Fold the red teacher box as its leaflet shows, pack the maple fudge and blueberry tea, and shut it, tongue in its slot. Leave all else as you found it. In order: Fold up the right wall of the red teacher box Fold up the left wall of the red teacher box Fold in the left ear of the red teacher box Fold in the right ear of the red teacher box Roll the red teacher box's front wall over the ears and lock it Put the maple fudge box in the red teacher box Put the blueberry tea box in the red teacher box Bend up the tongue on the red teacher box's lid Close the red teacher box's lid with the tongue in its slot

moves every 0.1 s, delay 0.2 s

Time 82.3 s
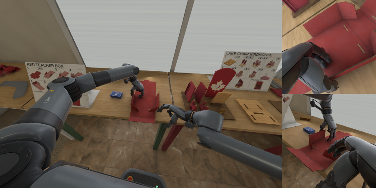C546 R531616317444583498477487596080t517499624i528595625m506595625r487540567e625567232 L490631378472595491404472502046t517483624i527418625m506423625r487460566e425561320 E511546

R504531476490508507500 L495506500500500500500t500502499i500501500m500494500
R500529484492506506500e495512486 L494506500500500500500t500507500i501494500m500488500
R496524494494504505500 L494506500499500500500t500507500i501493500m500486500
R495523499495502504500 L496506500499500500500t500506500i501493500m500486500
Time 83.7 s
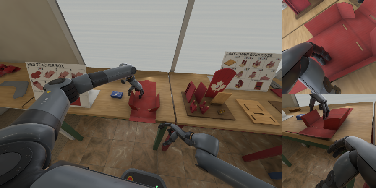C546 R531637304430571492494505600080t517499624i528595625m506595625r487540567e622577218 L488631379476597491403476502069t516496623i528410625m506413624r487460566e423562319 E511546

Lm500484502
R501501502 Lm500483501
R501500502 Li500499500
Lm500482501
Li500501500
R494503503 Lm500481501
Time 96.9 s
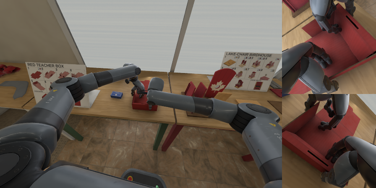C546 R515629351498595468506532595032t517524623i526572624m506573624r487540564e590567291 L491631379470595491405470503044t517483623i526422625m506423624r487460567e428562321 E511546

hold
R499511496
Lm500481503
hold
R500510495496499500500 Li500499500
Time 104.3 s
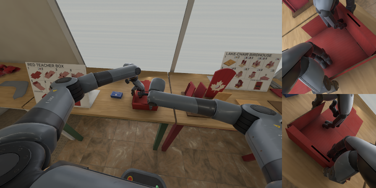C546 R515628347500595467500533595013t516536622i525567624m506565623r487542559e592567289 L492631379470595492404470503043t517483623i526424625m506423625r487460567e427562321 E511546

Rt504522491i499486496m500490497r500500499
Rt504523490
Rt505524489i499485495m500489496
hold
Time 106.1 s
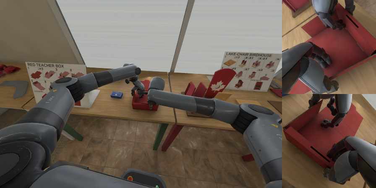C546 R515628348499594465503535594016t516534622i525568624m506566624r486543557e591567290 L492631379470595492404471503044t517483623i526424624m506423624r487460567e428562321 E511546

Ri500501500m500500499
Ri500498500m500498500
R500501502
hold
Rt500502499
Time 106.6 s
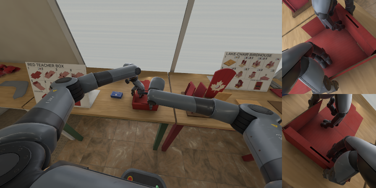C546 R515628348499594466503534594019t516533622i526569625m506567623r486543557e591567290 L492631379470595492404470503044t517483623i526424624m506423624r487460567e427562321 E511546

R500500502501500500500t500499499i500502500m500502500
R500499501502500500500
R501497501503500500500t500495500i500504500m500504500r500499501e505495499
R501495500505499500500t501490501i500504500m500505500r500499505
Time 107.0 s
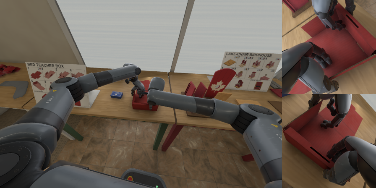C546 R515628348499594467503533594018t516532622i525568625m506567624r486543557e591567290 L492631379470595492404470503044t517483623i526424624m506423624r487460567e427562321 E511546

R501490500508499500500t501490502i500504500m500505501r500498506
R501485500512500499500t501490502i500504500m500505501r500498507
R500486500511500499500i500503500m500504501r500499505
R500494500505500500500
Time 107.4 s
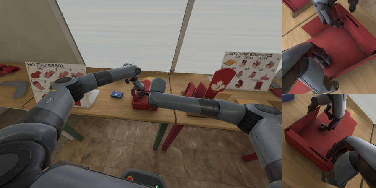C546 R516624348500597476503524597033t517523623i526573625m506572624r487541562e594565289 L492631379470595492404470503044t517483623i526424624m506423624r487460567e427562321 E511546

Ri500501500r500500502
hold
hold
hold
hold
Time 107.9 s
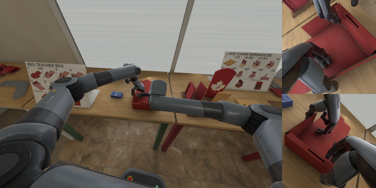C546 R516621348500599484503516599040t517518624i526575625m506575625r487540566e596565288 L492631379470595492405470503044t517483623i526424624m506423624r487460567e427562321 E511546

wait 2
R505483502 L498505500t500502500i500498500m500477503
R512464501501501501500 L497499500
R524460501502502502500 L496491498m500478502
R535468499502503502500t500498500i500502500m500502500e527481481 L496484495t500503500i500497500m500481500
R541473498502503502500t500497500i500503500m500503500 L496477493499499501500t500504500i500496500m500489499
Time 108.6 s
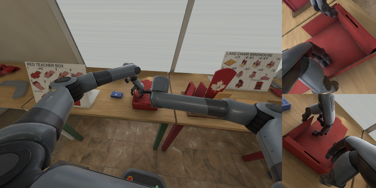C546 R518613347499599485503515599040t517518624i526575625m506575625r487540566e599561286 L491630379470595491405470503048t517484623i526422624m506417626r487460567e427561320 E511546

R543475497502503502500 L495472491500498500500m500511498
R544479496502503502500 L493469487501494498500m500518498e476484492
R544481497503503502500t500498500i500502500m500501500 L492468483502491496500m500517498e469482488
R545483496503503502500t500496500i500503500m500503500 L485473475502494492500e461485481
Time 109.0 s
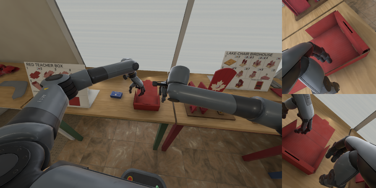C546 R534601346495599488507512599045t517516624i526577625m506578625r487540566e610554275 L489621376469595490405469502062t517488623i527419624m506400626r487460567e421557319 E511546

R546485495502503502500 L478480469502498489500t500498500i500502500m500501500
R547486495502503502500i500502500 L476484465502500487500t500500501i500501500m500501500
R547488494503503502500i500502500m500502500 L479486462502501487500t500494500i500504500m500503500r500500499
R547488494503503502500t500497500i500504500m500504500 L483487461503501487500t500499500i500501500m500502500r500499500
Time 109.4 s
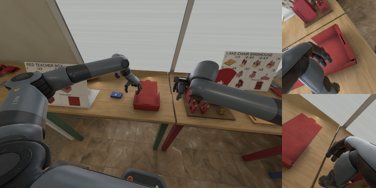C546 R553594345492599493511508599050t517513624i527580625m506580625r487540566e621548260 L483609366481598492402480493054t517488623i527418624m506417625r487460567e404551310 E511546

R548488494503503502500t500498500i500502500m500502500 L486489459503500487500t500496499i500502500m500502499
R547487495503503502500t500494500i501505500m500505500 L488490458502500487500t500502500i500499500m500501500r500500501
R547487495503503502500 L488490458502500487500m500501500
R547487495502503502500 L489491458502500487500t500502500
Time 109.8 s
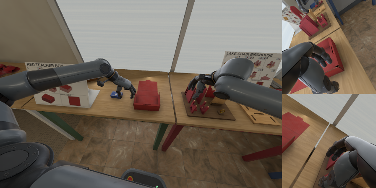C546 R574588343488599498516504599056t517511624i527583625m506584625r487540566e626541242 L476604350500600497400499493049t517485624i526421624m506419624r487459566e387544292 E511546

R544488495502503502500 L490492461502500488500
R528493496502502501500 L494495476501500492500
R510498499 L498498493500500497500
hold
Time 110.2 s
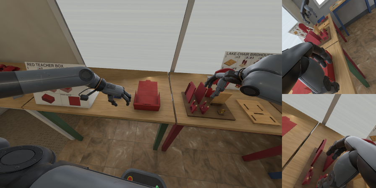C546 R594583341485599502520501598064t517506624i527587625m506587625r487540566e626532229 L472599332518598501402518493050t517486623i527420624m506420624r487460567e381529273 E511546

hold
R499500500
L500500499
R500499498 L500500498
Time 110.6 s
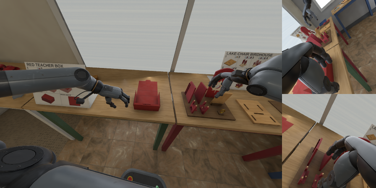C546 R596582341484599503521500598064t517506624i527587625m506587625r487540566e626531227 L471599330521598501402521493050t517486623i527420624m506420624r487460567e381526270 E511546

R499499498 L500500498
R499499498 L499500498
hold
R500500499 L500500499
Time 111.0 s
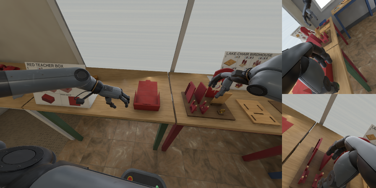C546 R596582340485599503521500598064t517506624i527587625m506587625r487540566e626531227 L471599330521598501402521493050t517486623i527420624m506420624r487460567e380526271 E511546

hold
hold
B501500502
B502500509
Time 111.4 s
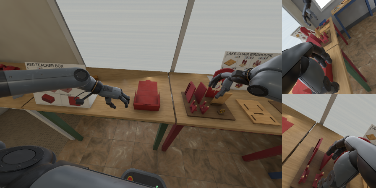C546 R596582340485599503521500598064t517506624i527587625m506587625r487540566e626531227 L471599330521598501402521493050t517486623i527420624m506420624r487460567e380526270 E511546

B505500519
B508500530
R498500502 B510500539
L498501501 B512501547
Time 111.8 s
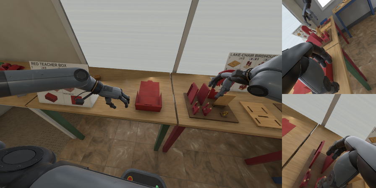C546 R596582340484599503521500598064t517506624i527587625m506587625r487540566e625531225 L471599330521598501402521493050t517486623i527420624m506420624r487460567e381526272 E511546

B515501555
B517501561
R499500501 B518501567
B519501573
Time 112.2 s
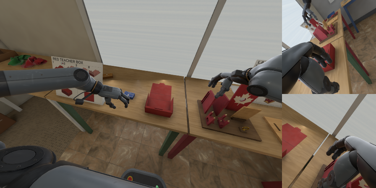C546 R595582340485599503521500598064t517506624i527587625m506587625r487540566e625531223 L471599330521598501402521493050t517486623i527420624m506420624r487460567e381526272 E511546

B520502578
B522502581
B522502582
L499500500 B522502581
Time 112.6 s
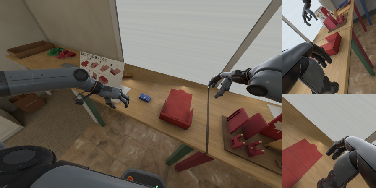C546 R595582340484599503521500598064t517506624i527587625m506587625r487540566e625531222 L471599330521598501402521493050t517486623i527420624m506420624r487460567e382526273 E511546

B522502581
B522502579
B521502576
B519502571
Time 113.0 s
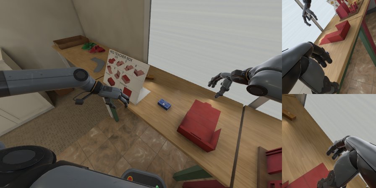C546 R595582340484599503521500598064t517506624i527587625m506587625r487540566e625531222 L471599329521598501402521493050t517486623i527420624m506420624r487460567e382526272 E511546

B518502566
B516501561
B514501553
B513501546
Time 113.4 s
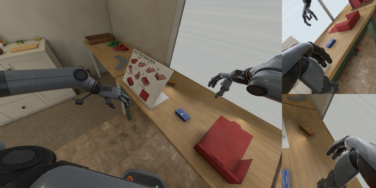C546 R595582340485599503521500598064t517506624i527587625m506587625r487540566e626531223 L471599329521598501402521493050t517486623i527420624m506420624r487460567e382526271 E511546

R501500499 L501499500 B511501538
R501500499 B507501528
B504501518
L501499498 B502501509
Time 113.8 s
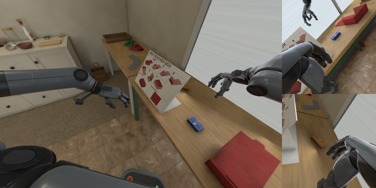C546 R596582340485599503521500598064t517506624i527587625m506587625r487540566e626531225 L471599329521598501402521493050t517486623i527420624m506420624r487460567e381526270 E511546

R501499498
hold
hold
R500500500
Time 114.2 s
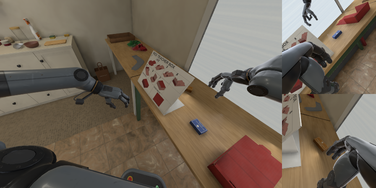C546 R596582340485599503521500598064t517506624i527587625m506587625r487540566e626531227 L471599330521598501402521493050t517486623i527420624m506420624r487460567e381526270 E511546

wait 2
R513513510501504503500 B500500500
R527526520502508506500t500497500i500503500m500503500
R531533526502510508500
R530532528502510508500
